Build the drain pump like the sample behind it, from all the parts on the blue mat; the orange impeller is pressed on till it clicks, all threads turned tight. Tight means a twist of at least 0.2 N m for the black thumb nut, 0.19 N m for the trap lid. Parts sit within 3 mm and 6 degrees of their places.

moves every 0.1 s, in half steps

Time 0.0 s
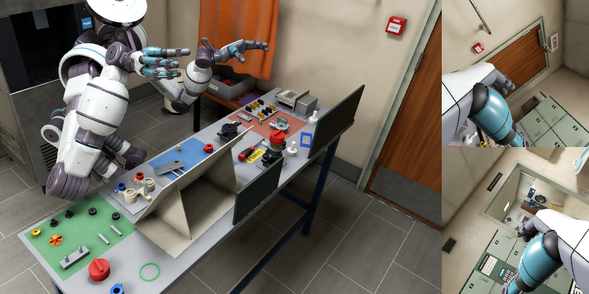C537 R479601487598483487486491401119t521486652i530630654m506630655e390704465 L550649627564489424427524436119t521513652i530370654m506370654e464760703

hold
Li499500500m500502500
Li497500500m500524498
Li494500500m500554482
Li493500499m502567454
Lm503549448
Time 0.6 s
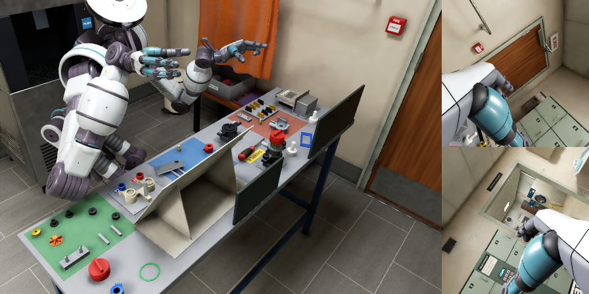C537 R479601487598483487486491401119t521486652i530630654m506630655e390704465 L550649627564489424427524436090t521514652i523373654m507435623e464760703

Lm502521462
hold
Lm500502492
Lm500501495
hold
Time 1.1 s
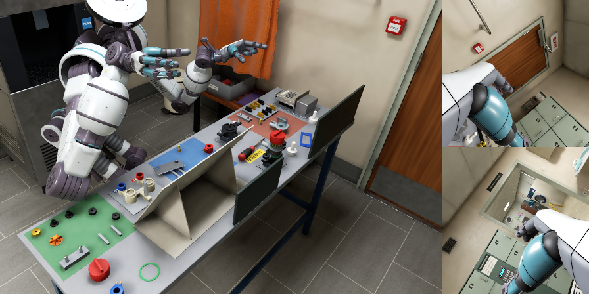C537 R479601487598483487486491401119t521486652i530630654m506630655e390704465 L550649627564489424427524436083t521514652i522375654m508446594e464760703

Ri501500500m501500500
Ri503500500m502500500
Rm503500500
Ri503501500
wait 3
R502498502500498500500i500497501 L502502500502502500500i499501500
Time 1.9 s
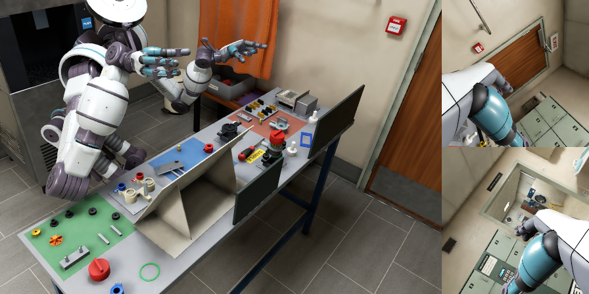C537 R479601487598483487486491401119t521486652i534630654m509630655e390704465 L550649627564489424427524436083t521514652i522375654m508446594e464760703

R517490515504490499500t500503501i500494501m500496500 L512508499505508495500t500497501i499504500
R535478531507480496500t500507501i500491501m500493500 L524516499510516488500t500493501i500507500
R553466548516468497500t500510501i500490500m500490500 L534520507514524481500t500490501i500507499
R565462558520462498500t500511501i500490500m500489500e523432485 L538518515518530478500t500489501i500507499
R564466552522466499500t500510500i500490500m500489500e507418482 L530510516516532480500t500490500i500507499
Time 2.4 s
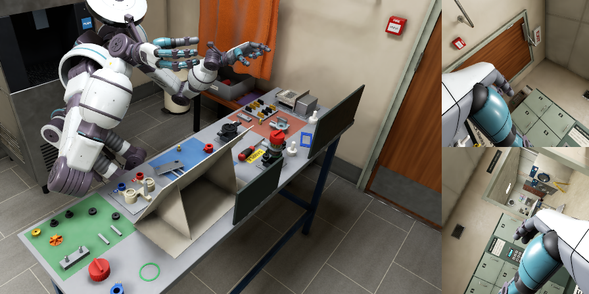C537 R490595496598481506506501400101t522497653i534617655m509620654e394694462 L555653627550490414422539450067t522504653i521386655m508446594e462755722

R557472539523472501500t500510500i500490500m500489500e507428486 L521502514513530483500t500490500i500508500
R553478530523474503500t500511500i500489500m500489500e534456497 L519500510511526485500t500489500i500510496
R554484525522480506500t500511500i500489500m500489500e578486510 L522496508514526489500t500490499i501511491
R561488526516486509500t500511500i500489500m500489500e611502524 L526494505515526495500t500490493i502510485e526392597
R561488530512490510500t500510500i500490500m500489500e610498528 L526490509518526496500t502489486i503509484e528376592
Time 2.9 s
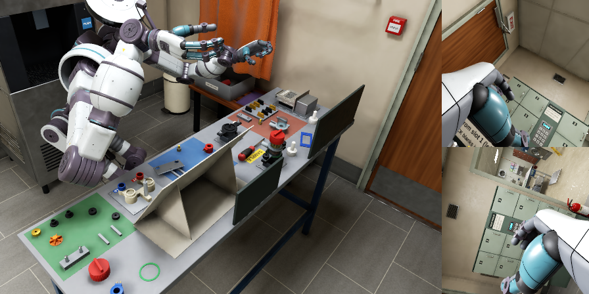C537 R504589505596482521525520405068t522513653i534600655m509603655e408684463 L560652629527496404419552475042t522487652i523403645m508446594e467734749

R562486534508492509500t500509500i500495500m500495500e596486527 L523490512518522500500t502490483i502509490e522366587
R561486538506496509500t500502500i500496500m500495500e590478530 L521490520519516504500t502494487i502509496e516358585
R564486540502498510500t500502500m500497500e591472534 L517492525520510506500t500494492i500503499e506354578
R569488545500502510500t500503500e590470538 L515496534520506508500i500504500e493358575
R572490550496506509500t500506499i500496499m500498499e588466541 L508500539521502512500t500497499i500502500e481366567
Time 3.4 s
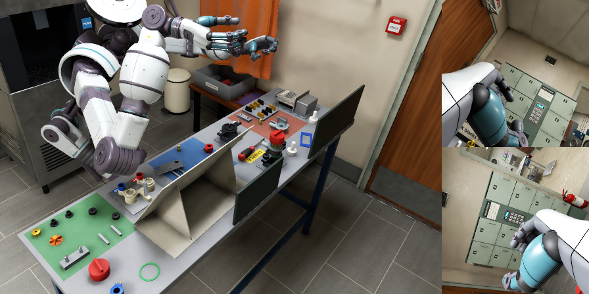C537 R521586516597490524526527407053t522520654i534593655m509594655e433678471 L565650633514512402415552494025t524474633i525413635m508446594e469700768

R571492557491510508500t500501500i500500499m500499500e588464547 L498498547522496518500t500498500
R575492564489514508500t500501500i500501500e591460554 L480492553525488523500t500497500
R580492569485520507500t500499500e597462565 L468484554529482529500t500499500i500501500
R583496575478526503500e595468572 L469478549531476532500t501495499i501506498m500500497
R583504575473530496500e580472569 L475476546533474532500t500498500i500500499m500500499e482432520
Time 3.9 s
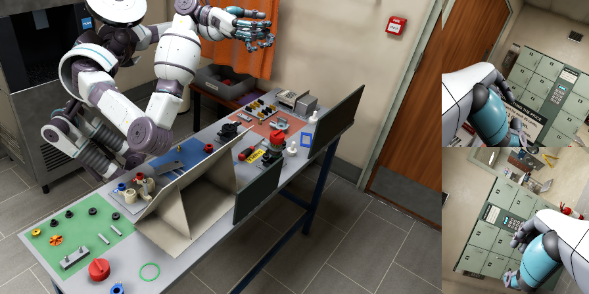C537 R542584532600499509510516402050t522523653i534593655m509593654e458669487 L560648646520536409406533493020t524471633i526417635m508446593e460676781

R578512570467534489500e561478557 L477478546533474532500t500497499i500502499
R566520562462534483500e544488544 L473482548533474532500t500499500i500497501
R552528554455526481500e521502522 L466484550533474530500i500498501
R542534546451518480500e500510500 L460486551533472530500
R536544537447508482500e485520485 L456490552533470530500
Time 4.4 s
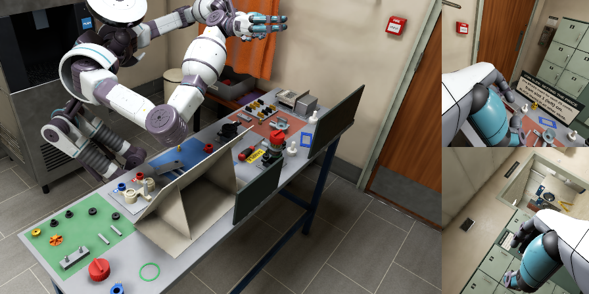C537 R558589548598483486483480403050t522523653i534593655m509593654e467666496 L552646660524565428403509476017t524468633i526415635m508446592e459662783

R531552530447500489500e469524468 L451492551530468528500
R526560527447492499500e454520455 L449492549530462526500
R521562524446486507500e442512447 L452492545529462521500
R514564518448482517500e430504439 L463490536523468514500
R506566511452478524500e421498437 L474494524516476509500
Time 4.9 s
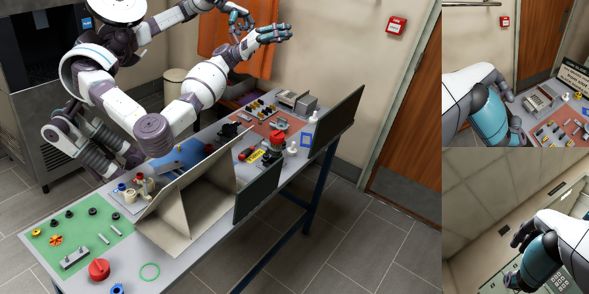C537 R565602556598478499486441420050t522523653i534593655m509593654e456669486 L540645673527584452413499450017t524468633i526415635m508446592e462652780

R499564504458476531500e413490434 L490496510509488504500
R486560501465474536500e410480439
R469552498470472541500e402468441
R456538495478472543500e401462445
R445524493489474543500e407458454
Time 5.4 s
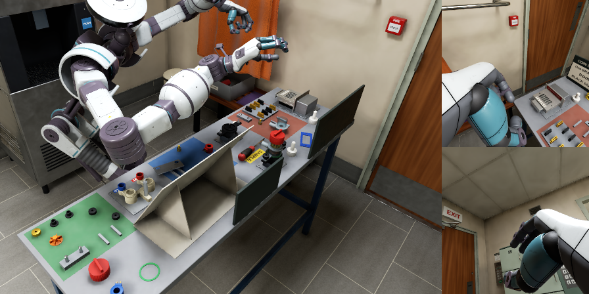C537 R561620558596516524526419447050t522523653i534593655m509593654e434664471 L538645675528587459417499444017t524468633i526415635m508446592e464651778

R441514492498480541500e417458462
R441506492506486540500
R445506491513492540500
R450512486517498541500
R453518481518504545500
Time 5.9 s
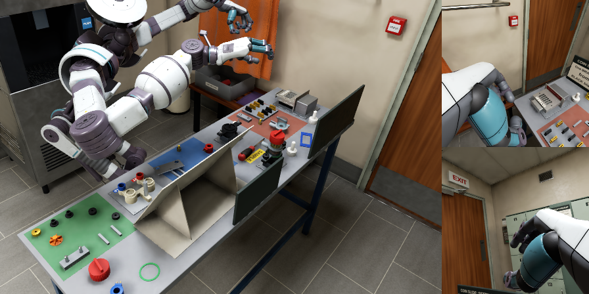C537 R546625556582545536558438447050t522523653i534593655m509593654e418655465 L538644675528587459417499444017t524468633i526415635m508446592e464651778

R454528477518510549500e479468496 L500500500
R454536477517514552500e488466501
R454542477515518552500e496468503
R450546478511518553500
R445546479507520554500
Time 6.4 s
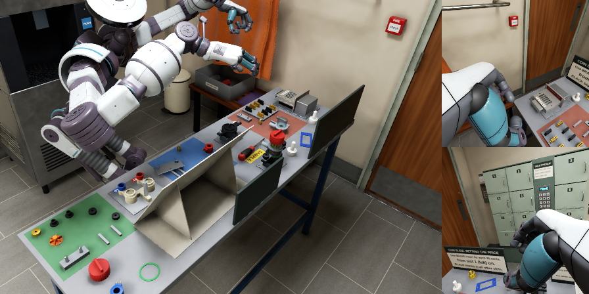C537 R533635550560572536569477432050t522523653i534593655m509593654e415648465 L538644676528587459417499444017t524468633i526415635m508446592e464651778

R443542479505518552500
R450532486503514542500
R463520491500508529500
R483508497499504515500
R496502499
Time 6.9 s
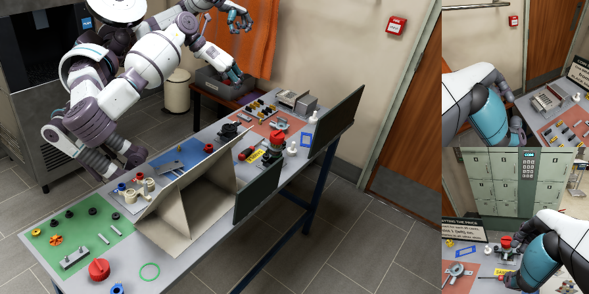C537 R520643546539586533565500424050t522523653i534593655m509593654e417644466 L538644675528587459417499444017t524468633i526415635m508446592e464651778

hold
hold
B499499497
B495494487
B487486471
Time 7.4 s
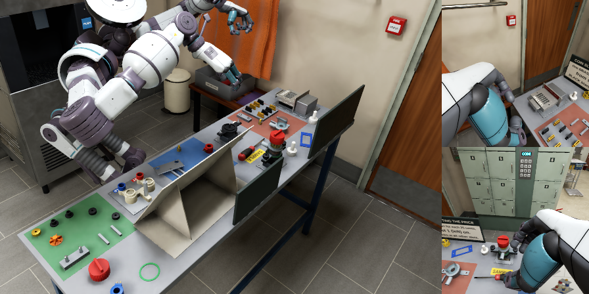C537 R518644542539587531563500422050t522523653i534593655m509593654e414644464 L538645671526587458416499446017t524468633i526415635m508446592e465651776

B480479454
B474474442
B471470434
B469469432
R501498504 B471472436
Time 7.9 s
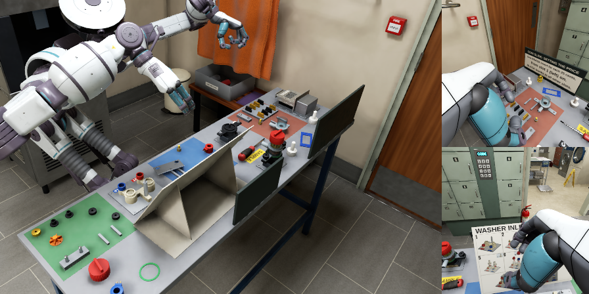C537 R475644497545586522544500410050t522523653i534593655m509593654e362644447 L524644618516587453406499466017t524468633i526415635m508446592e477651741

B475476445
B482481457
B489488473
hold
hold
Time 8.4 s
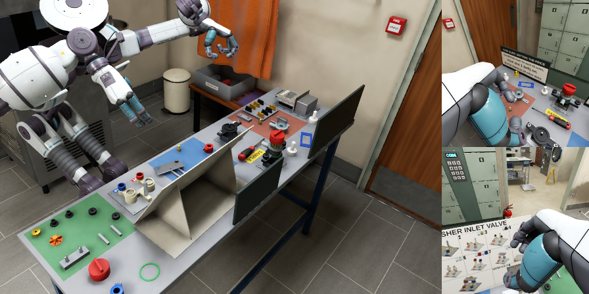C537 R451643480548586517534500406050t522523653i534593655m509593654e327644441 L513644595512587452403500476017t524468633i526415635m508446592e481651717

hold
L503502504
hold
hold
hold
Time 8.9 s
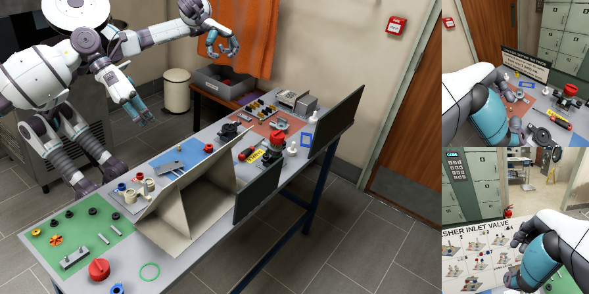C537 R452643480547586517534500406050t522523653i534593655m509593654e328644442 L514644596511587452403500476017t524468633i526415635m508446592e481651718

hold
hold
hold
R486516474498498502500 L507526503504504501500
R474536446499494504500 L516556509509508502500
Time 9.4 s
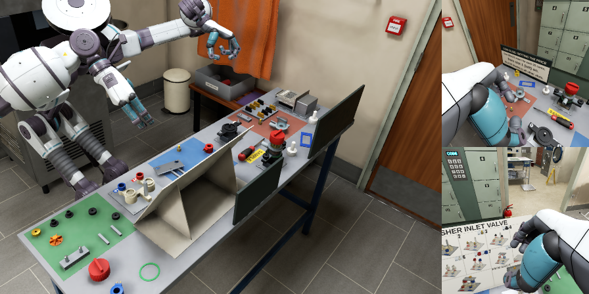C537 R451646477546587517535499406050t522523653i534593655m509593654e326645441 L516648597510588453402499478017t524468633i526415635m508446592e481651719

R469556421498492509500 L525584513515514503500
R468568405496490511500 L532598514521518504500
R474576397493488516500e432534506 L536610515525520503500e488530519
R486578393491486516500e448526507 L536612517527524503500e489526515
R496576393491484516500e468522505 L536612517529524502500e493524514
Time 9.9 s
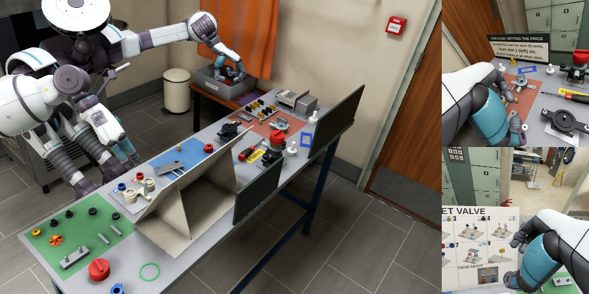C537 R445662455534592517544500410050t522523653i534593655m509593654e309655442 L523672601502595469400500493017t524468633i526415635m508446592e478660724

R502578393492484518500e486520501 L534614515529524500500e497524505
R510578394490482519500e502516498 L534614515528524498500e498526502
R517578394488480519500e513512495 L532614516526524499500e498528502
R523578395485478517500 L528610515522520497500e500526498
R527578396485478515500 L523602512518516496500e498524502
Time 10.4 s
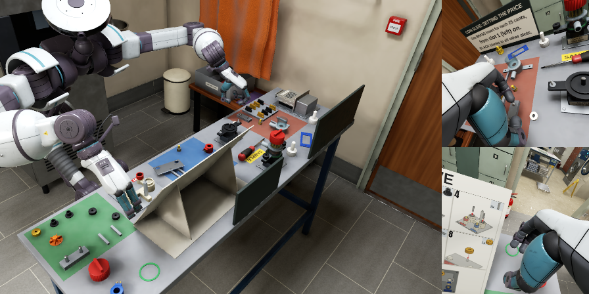C537 R448685423513598512561501421050t522523653i534593655m509593654e310659442 L532705606498600495401499516017t524468633i526415635m508446592e477667724

R536576398485478515500 L514580507512510498500
R541578402484478513500 L507558503506504499500
R549578410484480512500 L502530500
R549578422486484509500
R538570447491490506500e546510496
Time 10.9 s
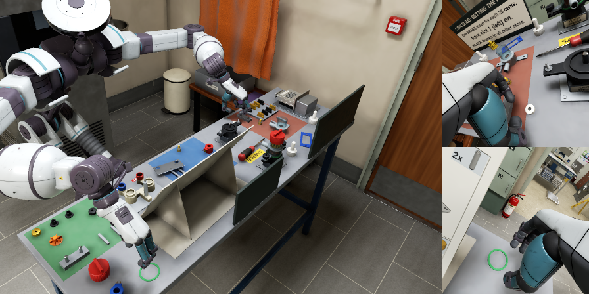C537 R458706399500600501574501433050t522523653i534593655m509593654e325663440 L534716607499600500402499519017t524468633i526415635m508446592e477670724

R525556472495494503500
R512530491
R506508499498500498500 L500498502
hold
hold
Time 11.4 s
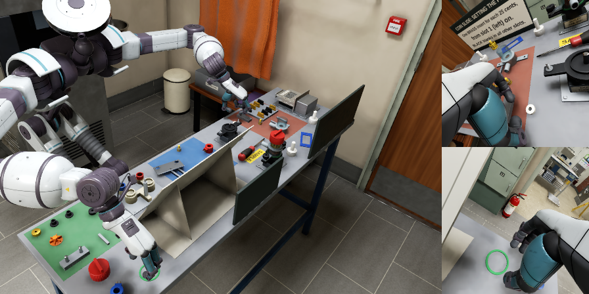C537 R460711397499600500575500434050t522523653i534593655m509593654e328664440 L534716607499600499402499519017t524468633i526415635m508446592e477670724

hold
hold
R511516512 L501516484
R521532520500500498500 L504532469500502498500
R522540518 L506542468
R514536509 L504538481e508504488
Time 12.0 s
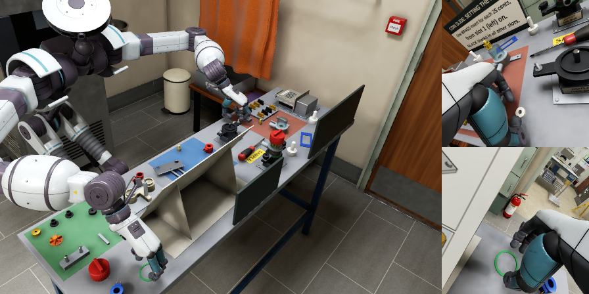C537 R464718400500600500575500434050t522523653i534593655m509593654e330666440 L535723602500600499402500520017t524468633i526415635m508446592e480673721

R505532505 L501532494498500500500e501504496
R500526502t500502500i500498500m500498500 L498526500t500499500i500502500
R498520502t500505500i500495500m500495500 L498520500t500495500i500505500
R500510502i500495500 L500510500
Rt500504500i500495500m500496500 Li501505500
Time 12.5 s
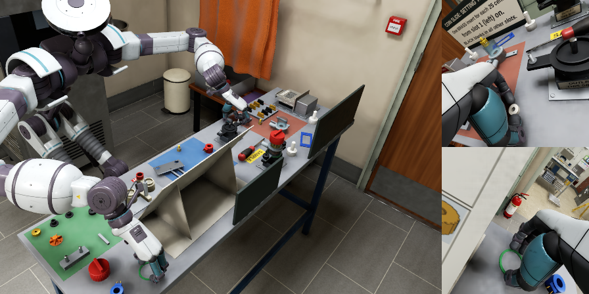C537 R464722400501600499575499434042t522527653i534589655m509589654e330667440 L535727602500600498402500520011t524464633i526420635m508446592e480674720

Rt500504500i500495500m500496500 Li501505500
R500506500i500495500m500501500
Rt500504500i500495500 Lt500499500i500504500
Rt500499500i500495500 Lt500497501i500504501
Ri500495500 Lt500501500i499500500
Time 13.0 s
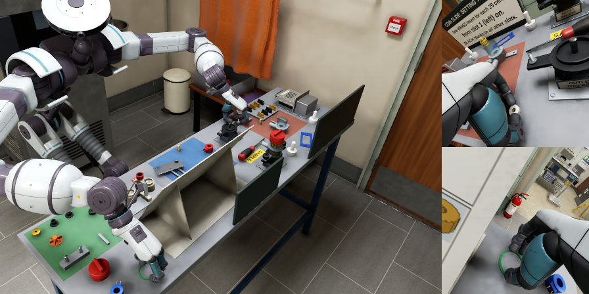C537 R464722400501600499575499434036t522529653i534582655m509588653e330667440 L534727602500600498402500520007t524463634i527425635m508446592e480674721

Rt500502500i500499500m500501501 Lt500499499i500501499m500500498
R500504500t500507499i499498499m500498500 Lt501497498i501502498m501500496
R500498500t500510499i499498499m500497500 L500496500
R500492500 L500488498t500496499i500504499m500500496
R500482500 L502480498m500500496
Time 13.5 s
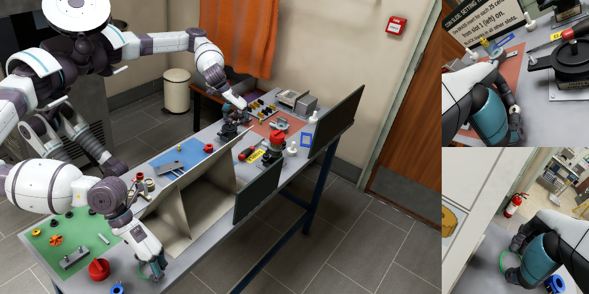C537 R464721400500600499575500434035t521530654i534583655m509589654e330667440 L534726601500600499402500520006t524462633i527425634m509446587e480674721

R500474500 L500474500i500504499m500500496
R500468500t501507498 L500470502t501496499i501504499m500500496
R500468500 L500468500m500500496
R500480500 L500480500t501495499i501504499m500500496
L500492500
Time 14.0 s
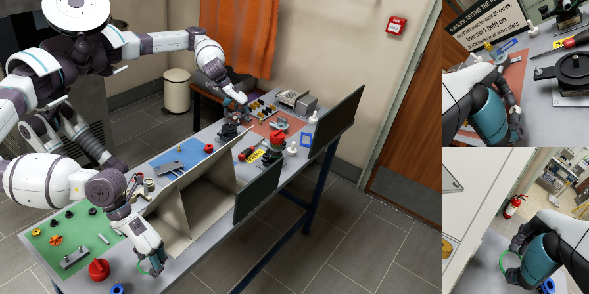C537 R464714401500600499575499434036t521530653i534583655m509589655e331665440 L534719602500600498402500520006t524461633i527425635m509446581e480672720

Li500505498m500499497
R500500500
R496496501 L500496500
R484476510 L495474505500502500500
R468452521500498500500 L484450513500508500500
